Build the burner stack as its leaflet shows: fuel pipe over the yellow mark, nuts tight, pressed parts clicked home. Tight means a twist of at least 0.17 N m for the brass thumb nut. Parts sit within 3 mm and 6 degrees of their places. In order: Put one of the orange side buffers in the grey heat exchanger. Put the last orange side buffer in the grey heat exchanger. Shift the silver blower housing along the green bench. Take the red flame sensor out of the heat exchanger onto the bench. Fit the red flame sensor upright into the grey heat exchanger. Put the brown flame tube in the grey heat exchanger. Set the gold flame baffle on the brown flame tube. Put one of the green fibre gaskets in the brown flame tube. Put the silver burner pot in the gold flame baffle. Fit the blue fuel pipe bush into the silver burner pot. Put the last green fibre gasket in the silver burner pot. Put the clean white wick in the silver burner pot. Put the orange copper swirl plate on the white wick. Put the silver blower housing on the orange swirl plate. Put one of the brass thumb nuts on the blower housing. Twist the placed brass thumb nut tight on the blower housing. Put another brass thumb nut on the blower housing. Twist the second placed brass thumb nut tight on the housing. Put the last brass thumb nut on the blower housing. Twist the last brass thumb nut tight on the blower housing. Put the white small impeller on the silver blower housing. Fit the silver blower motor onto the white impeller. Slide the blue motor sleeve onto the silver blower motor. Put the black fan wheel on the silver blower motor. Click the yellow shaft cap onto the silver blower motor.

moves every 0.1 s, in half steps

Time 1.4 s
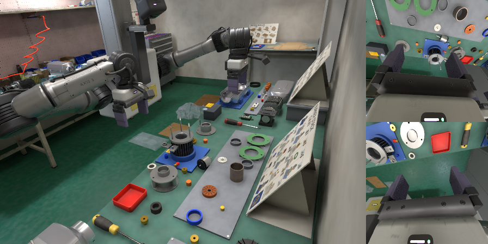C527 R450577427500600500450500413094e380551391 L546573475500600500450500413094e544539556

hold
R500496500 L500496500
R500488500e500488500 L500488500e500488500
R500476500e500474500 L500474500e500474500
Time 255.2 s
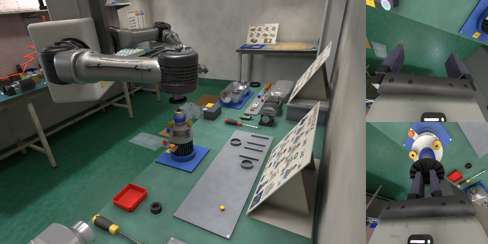C527 R485582479500600500534500406016e492533398 L496598549500600500460500408094e463530620

R500510500
R500512500
R500512500
R500512500
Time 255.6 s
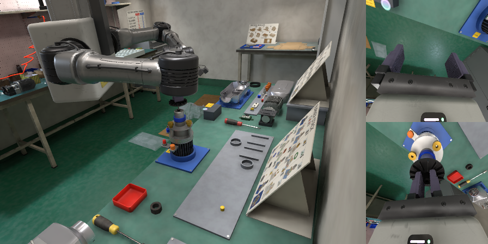C527 R485584479500600500534500406016e492534398 L496598549500600500460500408094e463530620

R502510500
R500512500
R500512500
R500512500
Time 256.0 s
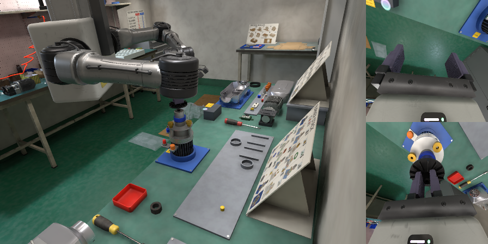C527 R485587479500600500534500406016e492536398 L496598549500600500460500408094e463530620

R500510500
R500512500
R500512500
R500512500
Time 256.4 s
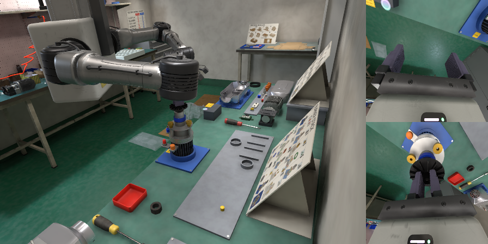C527 R485589479500600500534500406016e492538398 L496598549500600500460500408094e463530620

R500510500
R500510500
R500510500
R500512500
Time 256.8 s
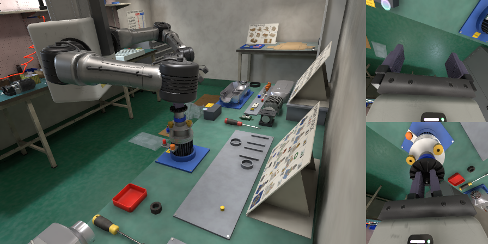C527 R485591479500600500534500406016e492539398 L496598549500600500460500408094e463530620

R502512500
R500514500
R500520500
R500524500
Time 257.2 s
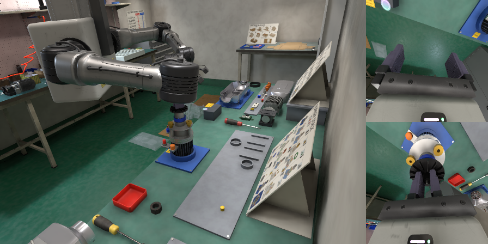C527 R485592479500600500534500406016e492539398 L496598549500600500460500408094e463530620

R500528500
hold
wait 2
R500514500
R500504500500500500510
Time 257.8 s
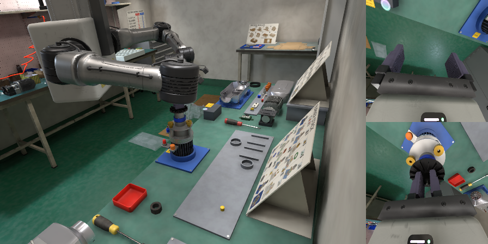C527 R485592479500600500534500406016e492540398 L496598549500600500460500408094e463530620

R500500500500500500507
hold
hold
R500496500
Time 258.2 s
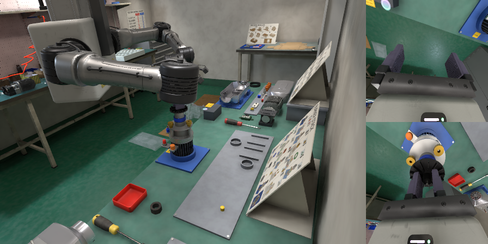C527 R485592479500600500534500406023e492540398 L496598549500600500460500408094e463530620

R500476498
R502452496e502464494
R511436476500502500500
R520440451500504500505
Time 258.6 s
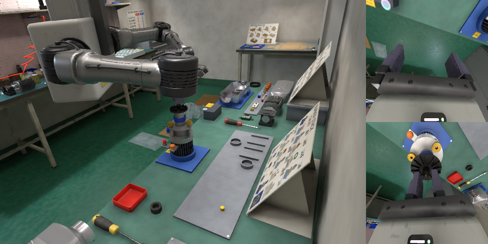C527 R486584478500600500534500406023e492534396 L496598549500600500460500408094e463530620

R529482421500506500500
R536530403500506500500
R540562394500506502500
R540568394500506500500
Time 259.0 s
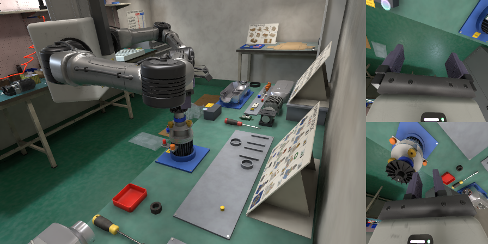C527 R493586459500600501530501405028e483535378 L495598549500600500460500408094e463530620

R542568394500506500500
R540568394498506500500e441520432
R540568396498506500500e446512442
R540568398500506498500
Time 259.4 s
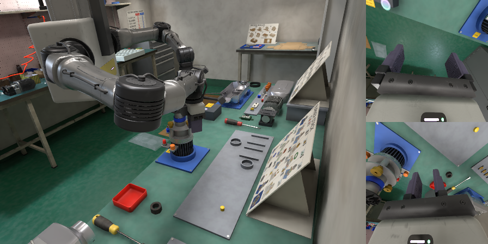C527 R502601438500600500526500403028e470539364 L495598549500600500460500408094e463530620

R540572400500506498500
R536578403500506500500
R535584409500506500500
R535586411500506500500
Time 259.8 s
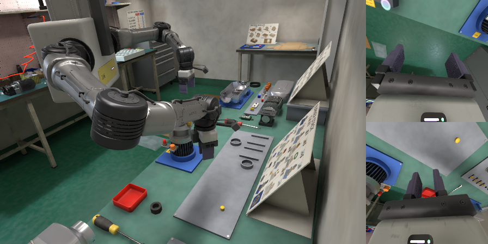C527 R509616417500600501522501402028e461544357 L496598549500600500460500408094e463530620

R535586415498506500500
R533582419e490522498
R527572431500504498500e496520502
R524558445500504498500e498518504
